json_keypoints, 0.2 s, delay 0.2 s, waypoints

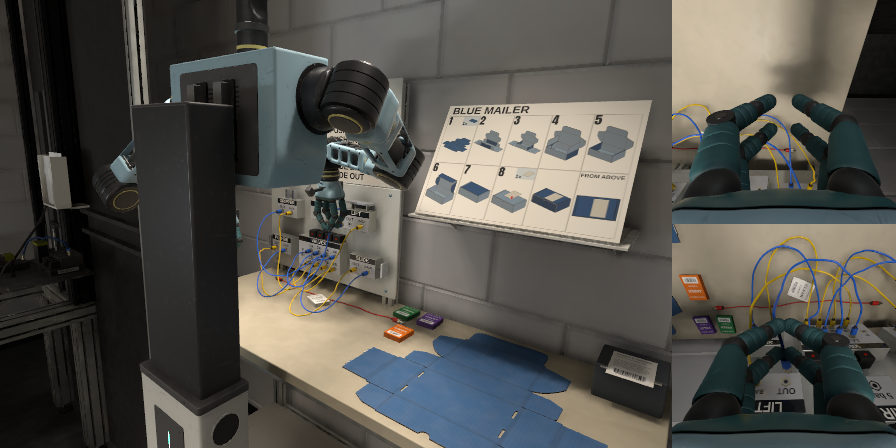R 421 114 263, 8 0 -100, 3 100 0, 0, tips 19 -5 131, 19 6 131, -19 7 131, -19 -8 132. L 241 385 166, 0 0 -100, 0 100 0, 15, tips 19 16 131, 19 -16 131, -19 -15 131, -19 16 131. Base. Camera -489 -672 520, 75 63 -21, 65 -76 2
{"right": {"points": [411.7, 113.8, 382.3, 421.0, 104.0, 262.6, 421.6, 124.0, 262.7], "thumb": [18.7, -5.3, 130.7], "index": [18.6, 6.4, 130.7], "middle": [-18.6, 7.1, 131.2], "ring": [-18.6, -7.9, 131.8]}, "left": {"points": [241.0, 385.2, 286.2, 241.2, 402.4, 166.2, 241.0, 367.4, 166.2], "thumb": [18.9, 15.5, 130.7], "index": [18.6, -15.7, 130.7], "middle": [-18.6, -15.4, 130.9], "ring": [-18.6, 15.6, 130.7]}, "base": [0.0, 0.0, 0.000]}

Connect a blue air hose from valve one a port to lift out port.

{"right": {"points": [416.7, 116.3, 383.7, 430.6, 107.5, 264.5, 432.4, 127.4, 264.9], "thumb": [18.7, -0.2, 128.6], "index": [18.6, -1.7, 126.7], "middle": [-18.6, -1.9, 127.2], "ring": [-18.6, 2.2, 126.8]}, "left": {"points": [240.6, 385.8, 286.6, 240.7, 403.1, 166.6, 240.6, 368.1, 166.7], "thumb": [18.9, 15.4, 130.7], "index": [18.6, -16.5, 130.8], "middle": [-18.6, -15.4, 130.7], "ring": [-18.6, 15.6, 130.8]}, "base": [-0.2, -0.3, 0.000]}
